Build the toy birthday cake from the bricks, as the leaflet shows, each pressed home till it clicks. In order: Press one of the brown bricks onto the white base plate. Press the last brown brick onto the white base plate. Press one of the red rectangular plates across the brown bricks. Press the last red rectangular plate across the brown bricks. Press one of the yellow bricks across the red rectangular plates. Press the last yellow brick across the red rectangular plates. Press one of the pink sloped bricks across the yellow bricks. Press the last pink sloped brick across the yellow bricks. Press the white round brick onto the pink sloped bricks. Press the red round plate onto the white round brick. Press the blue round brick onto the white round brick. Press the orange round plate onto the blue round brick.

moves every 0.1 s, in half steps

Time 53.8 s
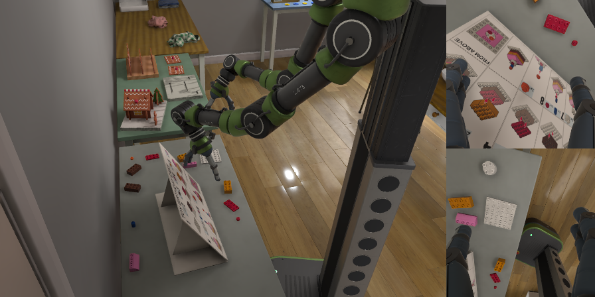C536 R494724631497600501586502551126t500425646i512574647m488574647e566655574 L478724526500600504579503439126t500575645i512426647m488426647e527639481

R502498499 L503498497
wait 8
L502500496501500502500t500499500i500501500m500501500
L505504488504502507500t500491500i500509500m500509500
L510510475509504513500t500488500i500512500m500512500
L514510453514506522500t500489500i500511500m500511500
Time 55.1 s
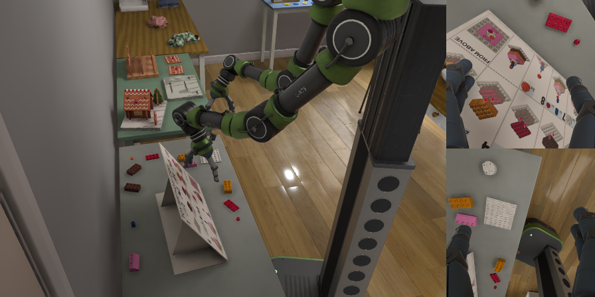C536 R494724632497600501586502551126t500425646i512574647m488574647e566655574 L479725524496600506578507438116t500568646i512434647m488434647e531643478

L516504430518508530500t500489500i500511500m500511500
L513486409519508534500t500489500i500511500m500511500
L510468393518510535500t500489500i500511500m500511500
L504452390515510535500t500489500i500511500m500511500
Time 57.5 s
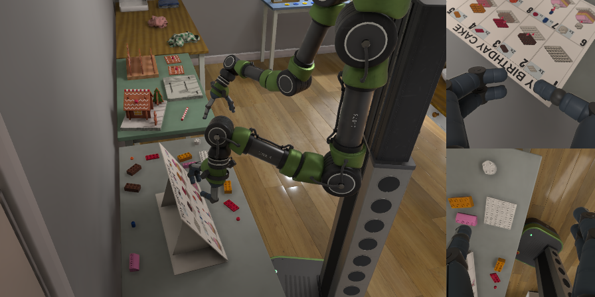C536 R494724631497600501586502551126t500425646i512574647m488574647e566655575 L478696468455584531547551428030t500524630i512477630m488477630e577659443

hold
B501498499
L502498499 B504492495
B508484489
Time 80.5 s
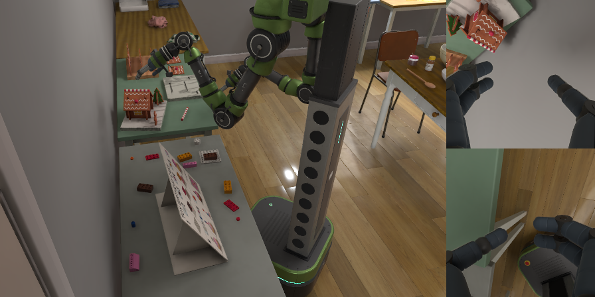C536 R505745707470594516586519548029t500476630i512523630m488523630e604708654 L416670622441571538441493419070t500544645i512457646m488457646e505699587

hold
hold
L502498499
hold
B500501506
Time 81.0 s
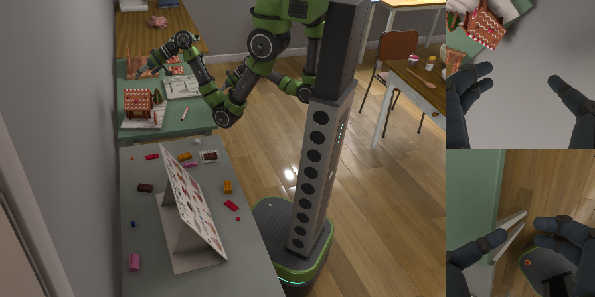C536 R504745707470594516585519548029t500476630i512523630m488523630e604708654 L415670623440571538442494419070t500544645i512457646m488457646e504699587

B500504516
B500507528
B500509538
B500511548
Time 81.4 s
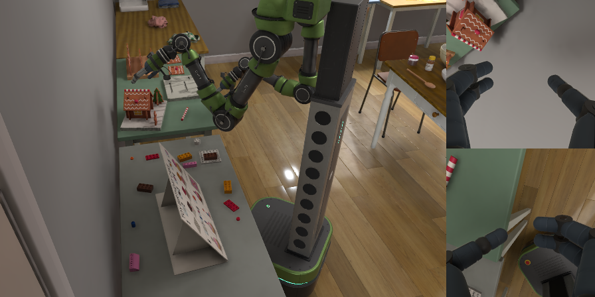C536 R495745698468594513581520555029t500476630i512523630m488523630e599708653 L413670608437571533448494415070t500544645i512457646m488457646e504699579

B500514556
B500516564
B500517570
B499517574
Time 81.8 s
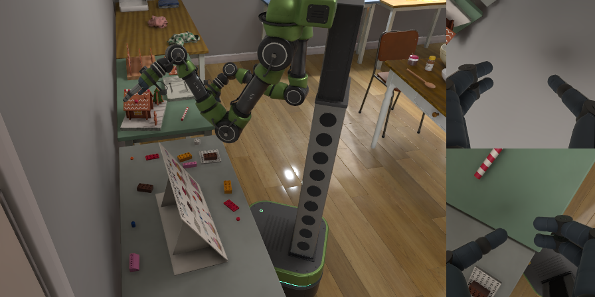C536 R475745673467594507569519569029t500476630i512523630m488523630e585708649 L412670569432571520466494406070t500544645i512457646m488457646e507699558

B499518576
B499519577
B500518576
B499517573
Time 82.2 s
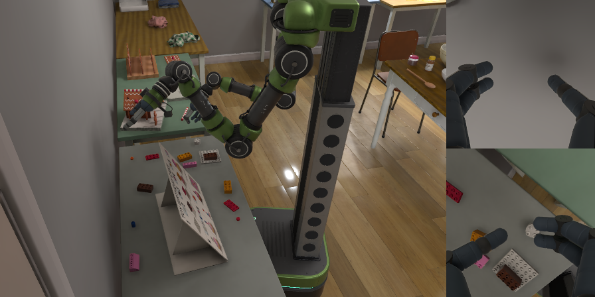C536 R459745643466594500554519582029t500476630i512523630m488523630e571708641 L419670527429571506485494401070t500544645i512457646m488457646e515699534

B499517569
B500515563
B500513556
B500511547
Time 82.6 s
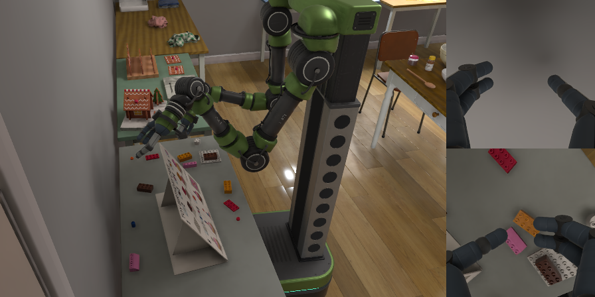C536 R450745607467594493534519592029t500476630i512523630m488523630e560708631 L436670485430571490508494400070t500544645i512457646m488457646e527699516

B500509537
B500506526
B500504515
hold
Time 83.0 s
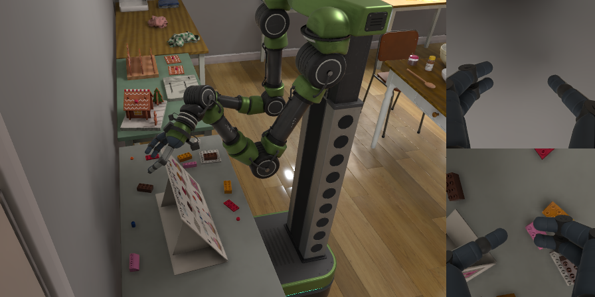C536 R448745593467594490526519595029t500476630i512523630m488523630e556708626 L445670470431571484516494402070t500544645i512457646m488457646e533699509

hold
hold
hold
hold
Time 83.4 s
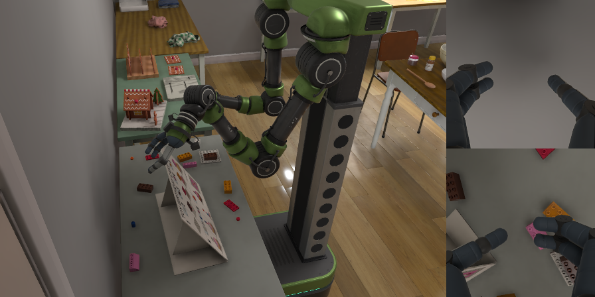C536 R448745593467594490526519595029t500476630i512523630m488523630e556708626 L445670471431571484516494402070t500544645i512457646m488457646e533699509

hold
R484504485500498497500
R463512466502498493500
R436520445504496489500
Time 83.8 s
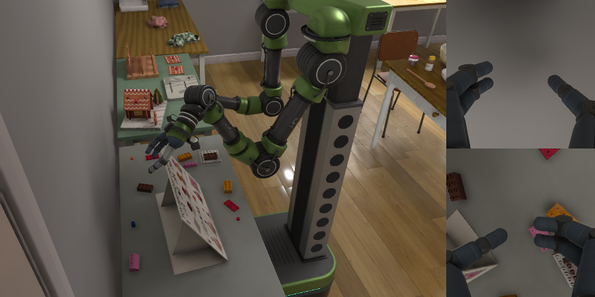C536 R446746591469595490526519595029t500476630i512523630m488523630e552708626 L445670470431571484517494402070t500544645i512457646m488457646e533699509

R417526429504494486500
R408528419504492483500
R408528413504492480500
R412528409507494478500
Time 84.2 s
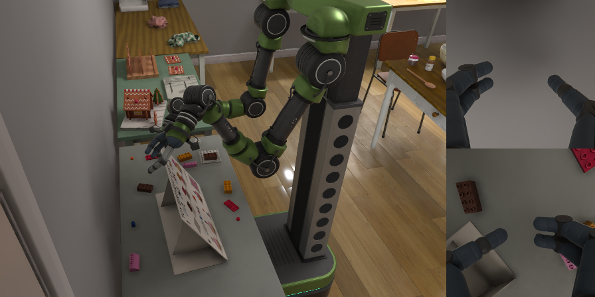C536 R432751579478597491524514596029t500476630i512523630m488523630e530706621 L445670470431571484517494402070t500544645i512457646m488457646e533699509

R417530408509494476500
R430530408510494478500
R443528411508492479500
R465524421508494482500
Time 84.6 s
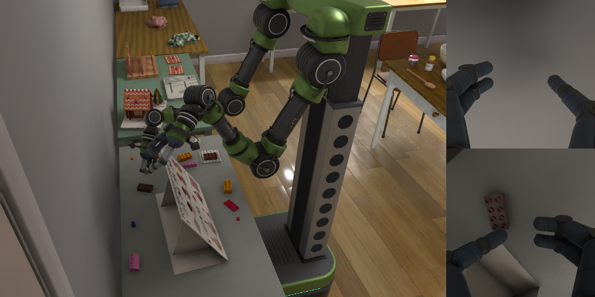C536 R417757561494600497521504598029t500476630i512523630m488523630e506697610 L445670470431571484517494402070t500544645i512457646m488457646e533699509

R480518438507494486500
R491510463
hold
R500500497500500500500
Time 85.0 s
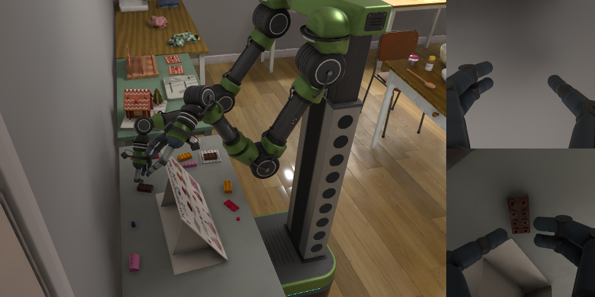C536 R414760553500600500518500598029t500476630i512523630m488523630e497690604 L445670470431571484517494402070t500544645i512457646m488457646e533699509

hold
hold
R504516502
R504534502
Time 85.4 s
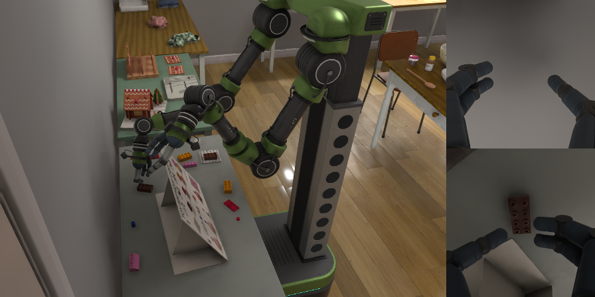C536 R414761553500600500519500598029t500476630i512523630m488523630e496690604 L445670470431571484516494402070t500544645i512457646m488457646e533699509

R504542502
R503538500
R503530500
R501522502
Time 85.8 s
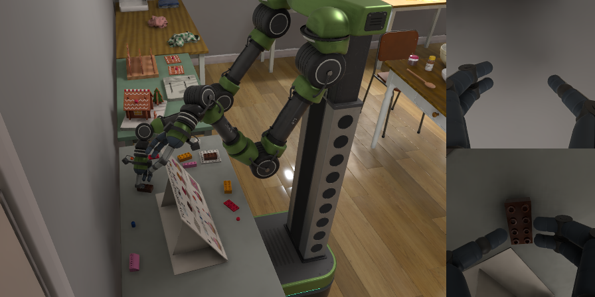C536 R415768553500600500519500598029t500476630i512523630m488523630e495689603 L445670470431571484516494402070t500544645i512457646m488457646e533699509

R501512502
hold
hold
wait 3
R504498502
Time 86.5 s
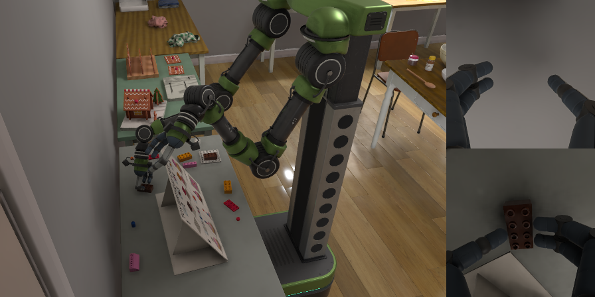C536 R414770553500600500519500598029t500476630i512523630m488523630e494688603 L445670470431571484516494402070t500544645i512457646m488457646e533699509

R504496502
hold
hold
hold
Rt500504500i500496501m500496501
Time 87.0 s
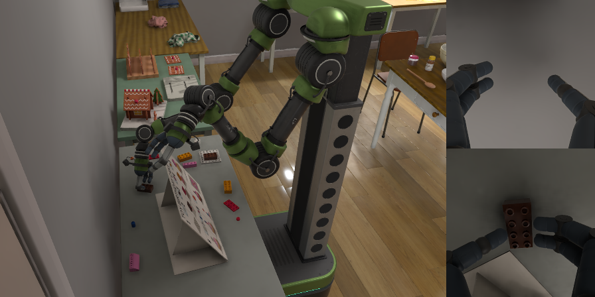C536 R415769553500600500519500598029t500476630i512523630m488523630e495689603 L445670470431571484516494402070t500544645i512457646m488457646e533699509

Rt500505500
Rt500505500i500495500m500495500
Rt500505500i500495500m500495500
Rt500505500i500495500m500495500
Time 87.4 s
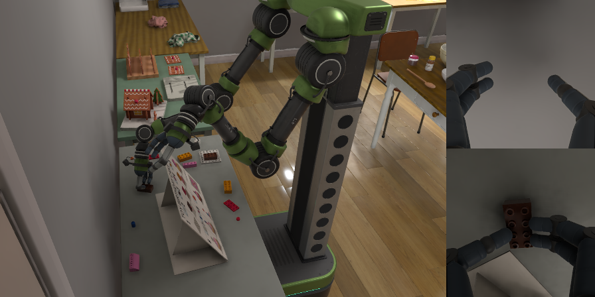C536 R415769553500600500519500598017t500482630i512517631m488517631e495689603 L445670470431571484516494402070t500544645i512457646m488457646e533699509

Rt500505500i500495500m500495500
Rt500505500i500495500m500495500
Rt500504497i500497498m500497498
Rt500512491i500491494m500491494
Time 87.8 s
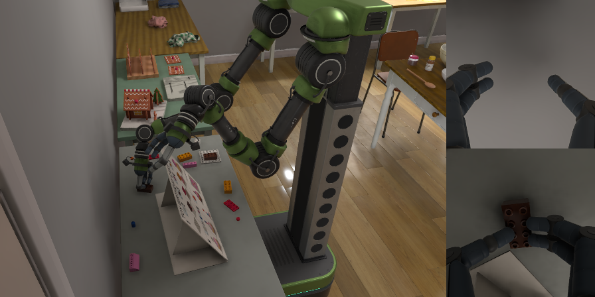C536 R415769553500600500519500598014t500484631i512515632m488515632e495689603 L445670470431571484516494402070t500544645i512457646m488457646e533699509

Rt500519485i500485490m500485490
R503496500t500520485
R503484500t500516489i500488493m500487493
R504468505t500515490i500488494m500488494
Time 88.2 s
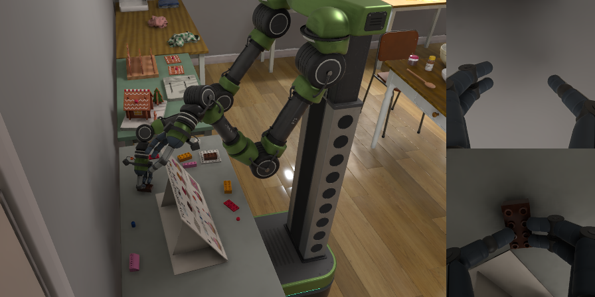C536 R415769553500600500519500598014t500484630i512515631m488516631e495689603 L445670470431571484516494402070t500544645i512457646m488457646e533699509

R506444522497500505500
R513428545494498511500
R528426574487494519500t500516489i500488493m500487493
R543434595484492522500t500518487i500486492m500486492
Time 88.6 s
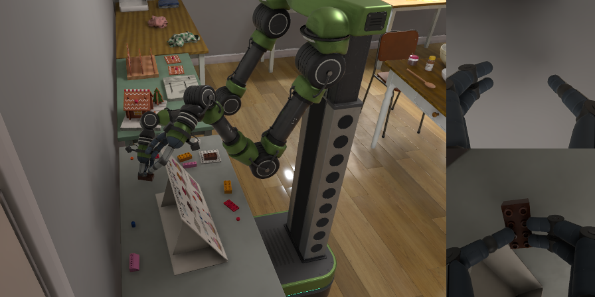C536 R417756561492600495516506598014t500484630i512515631m488516631e504696609 L445670470431571484516494402070t500544645i512457646m488457646e533699509

R568452602487488525500t500520485i500485491m500484491
R587470599490486525500t500521484i500484490m500483490
R603486590493486522500
R611494584496484520500
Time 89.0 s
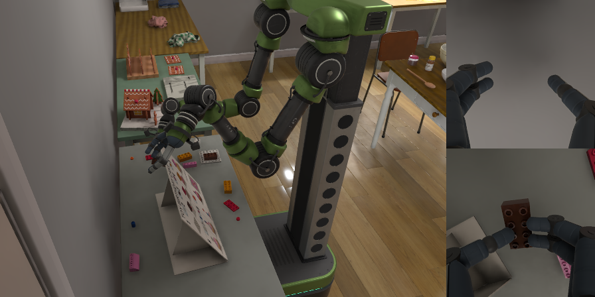C536 R432751578479597487507515599014t500484629i512515631m488516631e526706620 L445670471431571484516494402070t500544645i512457646m488457646e533699509

R612498580502484514500
R612500580505482509500
R610502579508482501500
R608504581512484492500
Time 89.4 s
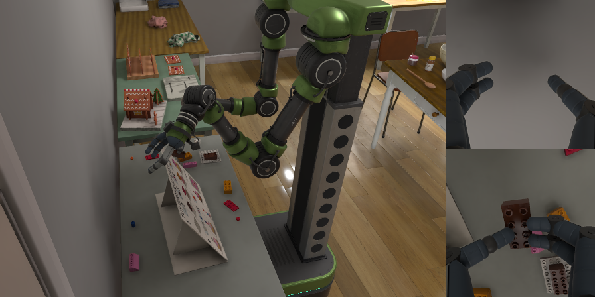C536 R451751592475596487496512599014t500484629i512515631m488516631e548708625 L445670470431571484516494402070t500544645i512457646m488457646e533699509

R607506579514484485500
R607508579516486478500
R607512579516486476500
R605518578516486473500
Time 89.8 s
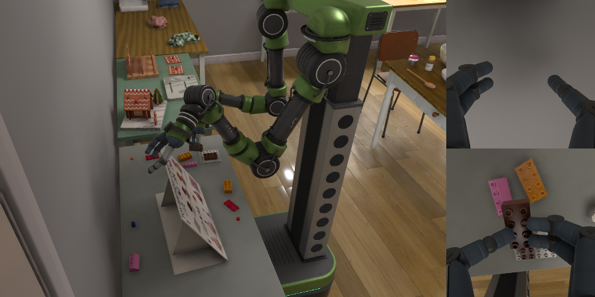C536 R470753606487599494488504599014t500484629i512515631m488516631e560707625 L445670470431571484516494402070t500544645i512457646m488457646e533699509

R595526569514488474500
R579532556511490477500
R549536534
R526534517
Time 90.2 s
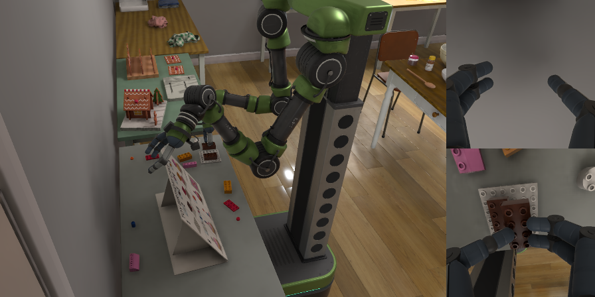C536 R482758614499600499483501599014t500484629i512515631m488516631e566706623 L445670471431571484516494402070t500544645i512457646m488457646e533699509

R508524506t500518487i500486492m500486492
R501512502502500499500t500515490i500488494m500488494
hold
hold
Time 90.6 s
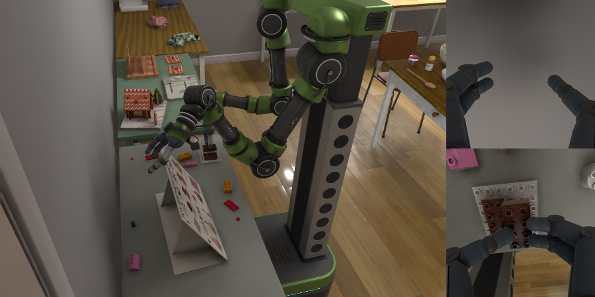C536 R483761615500600500483500599014t500484630i512515631m488516631e566706623 L445670470431571484516494402070t500544645i512457646m488457646e533699509

hold
R501498502
R501500502
R501510502500502500500
R501520502500506500500
R501526502
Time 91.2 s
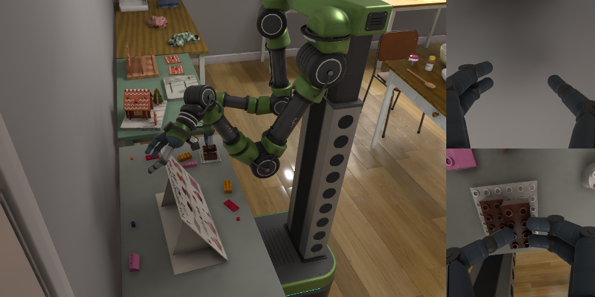C536 R483762615500600500483500599014t500484630i512515631m488516631e566706623 L445670470431571484516494402070t500544645i512457646m488457646e533699509

R502524499
R502520496
R502514496
hold
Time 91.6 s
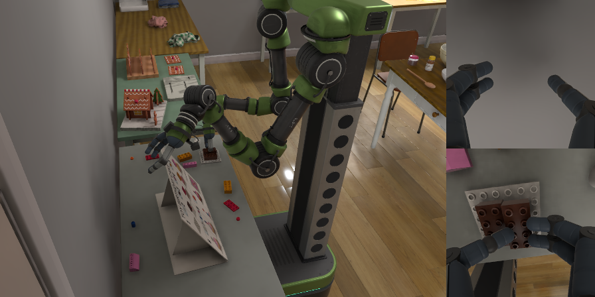C536 R483766615500600500485500599014t500484630i512515631m488516631e566706623 L445670471431571484516494402070t500544645i512457646m488457646e533699509

R500502500
R503500500
hold
R504502502
R501504502
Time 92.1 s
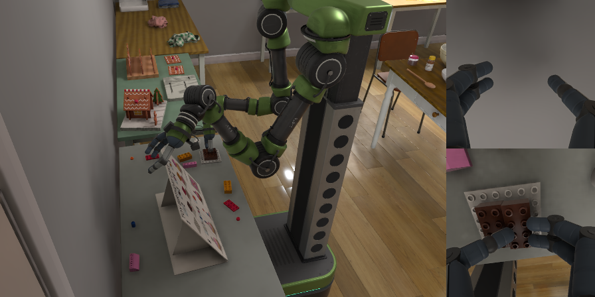C536 R483767615500600500485500599014t500484630i512515631m488516631e566706623 L445670470431571484516494402070t500544645i512457646m488457646e533699509

R501512502
R501520502t500517488i500487492m500486492
R501530502t500519487i500485492m500484491
R501536502500500500500t500521485i500484491m500483491
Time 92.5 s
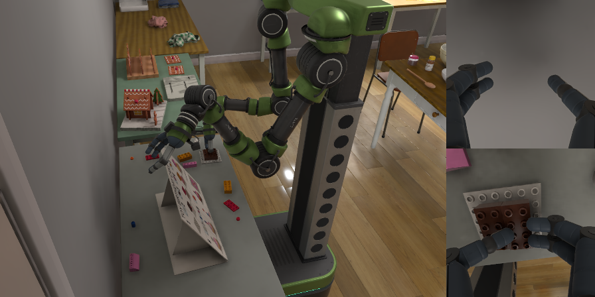C536 R483768614500600500485500599014t500484629i512515630m488516631e566706623 L446670470431571484517494402070t500544645i512457646m488457646e533699509

R501532502
R501528502m500483491
R501512502t500520487
R501496502
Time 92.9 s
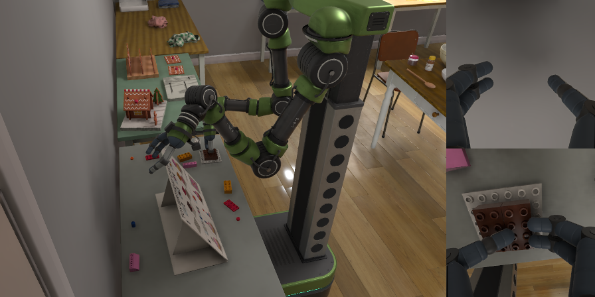C536 R483768614499600500485500599015t500484627i512516629m488516630e566706623 L446670470431571484516494402070t500544645i512457646m488457646e533699509

R501492502
R501492502
Rt500519487i500485492m500484491
Rt500516490i500488494m500487493
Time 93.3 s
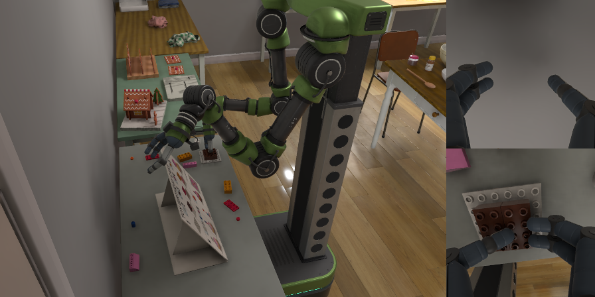C536 R483768615500600500485500599014t500484628i512516630m488516631e566706623 L445670471431571484516494402070t500544645i512457646m488457646e533699509

Rt500515491
Rm500488494
hold
Rt500512493i500491496m500491495
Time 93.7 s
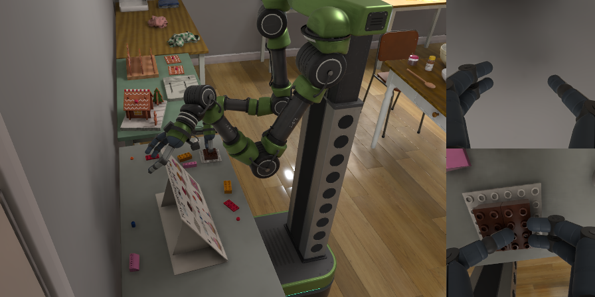C536 R483767615500600500485500599014t500484628i512515630m488516631e566706623 L445670470431571484516494402070t500544645i512457646m488457646e533699509

R500502500t500504498i500497499m500497499
Rt500499500i500501500m500501500
R501498502t500498500i500502500m500502500
R501490502
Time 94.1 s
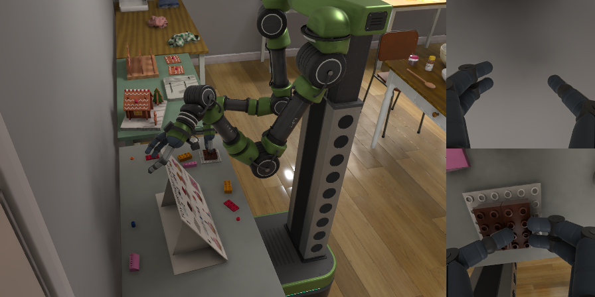C536 R483768615500600500485500599016t500483628i512516630m488516631e566706623 L445670470431571484516494402070t500544645i512457646m488457646e533699509

R503474500i500502500m500502500
R503462500t500499501
R503466500t500499501m500501500
Rt500499501
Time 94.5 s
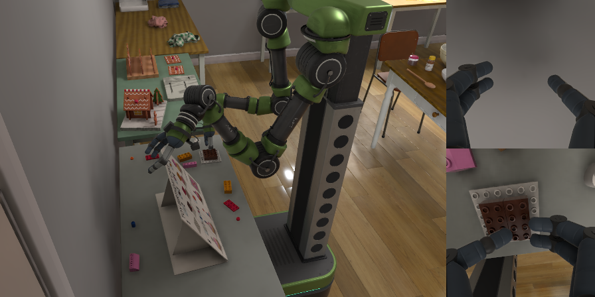C536 R483763615500600500485500599019t500481629i512518630m488518631e566706623 L445670470431571484516494402070t500544645i512457646m488457646e533699509

hold
Rt500499500
hold
hold
hold
R500500500
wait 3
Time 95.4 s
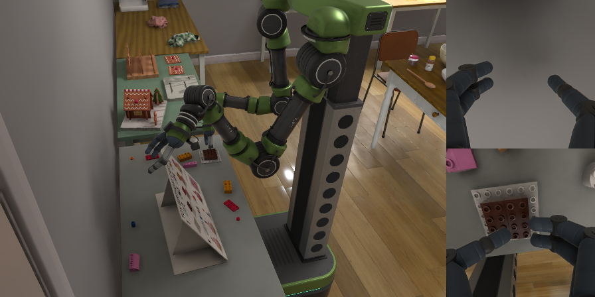C536 R483762615500600500485500599021t500480629i512518630m488518631e566706623 L445670470431571484516494402070t500544645i512457646m488457646e533699509

R477496499500498506500t500496500i500505500m500504499
R449492497499498511500
R414488496497496518500m500504500
R390488493497494521500t500498500
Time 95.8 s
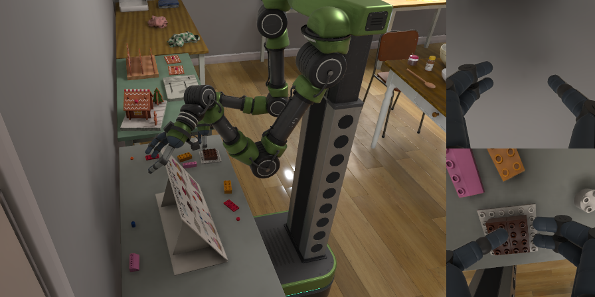C536 R472761614493600499484500599028t500477629i512522630m488522630e561707624 L445670470431571484516494402070t500544645i512457646m488457646e533699509

R374492493497492518500
R369496493499490514500
R367498491501490510500
R366500490501490504500
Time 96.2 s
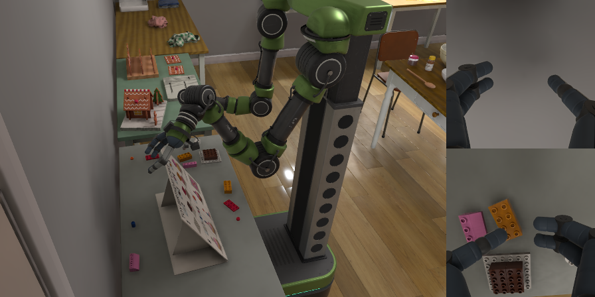C536 R452760613485599498479499598030t500476629i512523630m488523631e542708626 L445670471431571484516494402070t500544645i512457646m488457646e533699509

R366502490502490496500
R367504491504492489500
R376504492502492485500
R386506491504494483500
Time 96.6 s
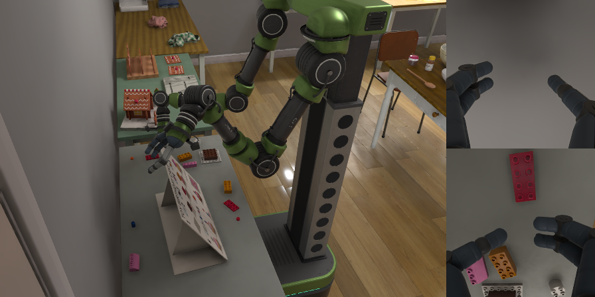C536 R428762611491600499473499596030t500476629i512523630m488523631e515702626 L445670471431571484517494402070t500544645i512457646m488457646e533699509

R406508492502494485500
R429508495502496487500
R460504497501498492500
hold
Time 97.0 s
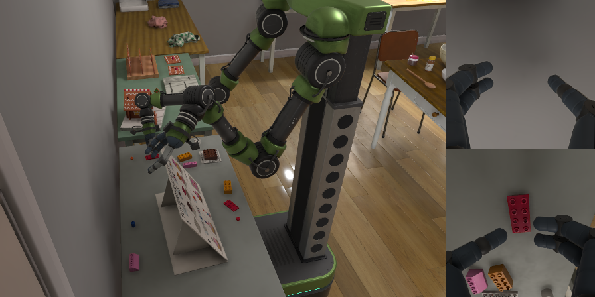C536 R414763610500600500471500596030t500476629i512523630m488523631e495692626 L445670471431571484516494402070t500544645i512457646m488457646e533699509

hold
hold
hold
R503518500
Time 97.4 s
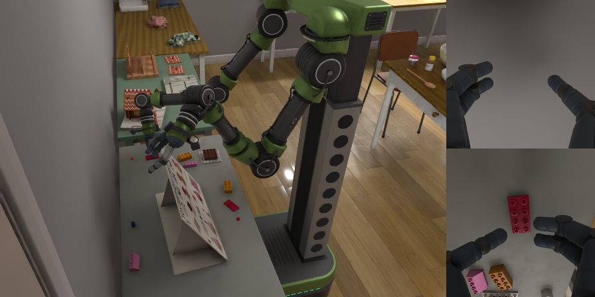C536 R414763610500600500471500596030t500476629i512523630m488523631e494691626 L445670471431571484516494402070t500544645i512457646m488457646e533699509

R503534500
R503542500
R503538500
R503530500
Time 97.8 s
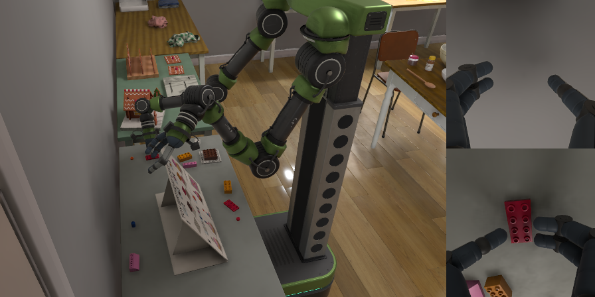C536 R414770610500600500471500596030t500476629i512523630m488523631e492690626 L445670471431571484516494402070t500544645i512457646m488457646e533699509

R503522500
hold
hold
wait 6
Rt500505500i500495500m500495500
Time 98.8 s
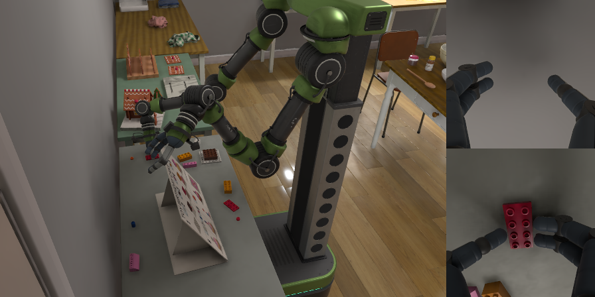C536 R414773610500600500471500596030t500476629i512523630m488523631e491689626 L445670471431571484516494402070t500544645i512457646m488457646e533699509

hold
Rt500505500m500495500
Rt500505500i500495500m500495500
Rt500505500i500496500m500495500
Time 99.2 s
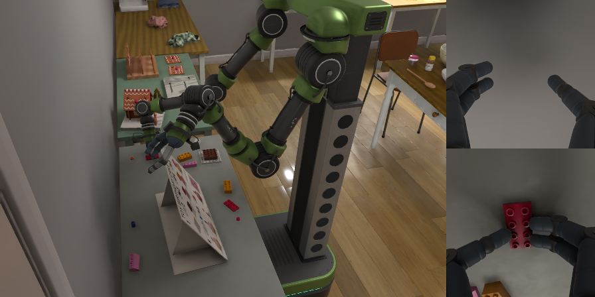C536 R414773610500600500471500596020t500481629i512518630m488518631e491689626 L445670471431571484516494402070t500544645i512457646m488457646e533699509

Rt500505500i500495500m500495500
Rt500504498i500497499m500497499
Rt500511493i500492496m500491495
Rt500516488i500488493m500487492
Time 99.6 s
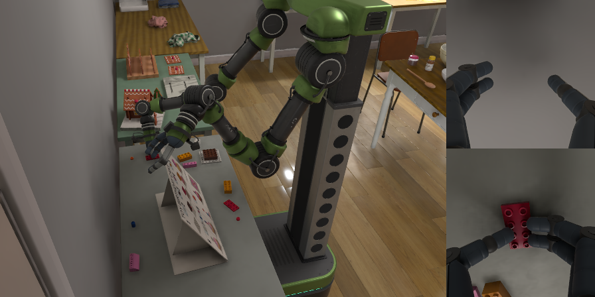C536 R414772610500600500471500596014t500484630i512515631m488515631e491689626 L445670471431571484516494402070t500544645i512457646m488457646e533699509

Rt500515490i500489494m500488493
R503490500m500487493
R503476500t500516490
R503456497500504503500i500488494
R506436495499512508500
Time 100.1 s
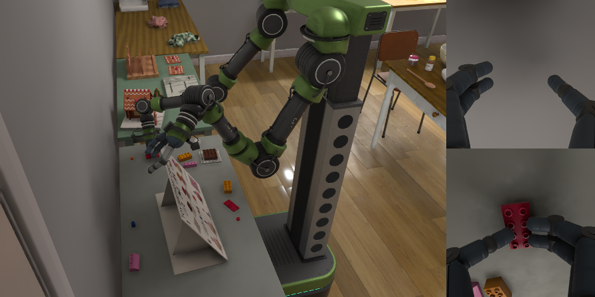C536 R414769610500600500471500596014t500484629i512515630m488515631e493691626 L445670471431571484516494402070t500544645i512457646m488457646e533699509

R511428491499522514500t500517488m500486492
R518430490499530520500t500518488i500487493m500485492
R519438489497536521500t500520486i500485492m500484491
R519446486497538521500t500521485i500484491m500483490
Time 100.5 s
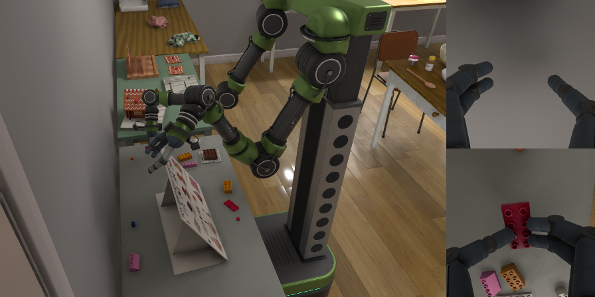C536 R416757608489599500487498599014t500484629i512515630m488516631e506699625 L445670471431571484516494402070t500544645i512457646m488457646e533699509

R517456485496538520500
R517468485496540520500
R517478485496540517500
R516484488496542514500
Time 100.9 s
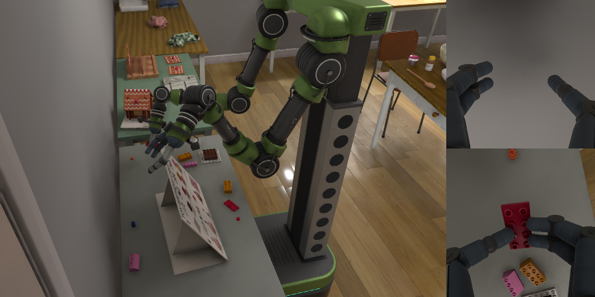C536 R418751606478598502511500599014t500484629i512515630m488516631e518704625 L445670471431571484516494402070t500544645i512457646m488457646e533699509

R514486488496540514500
R512490489496538511500
R511494491498534510500
R508496493498528507500
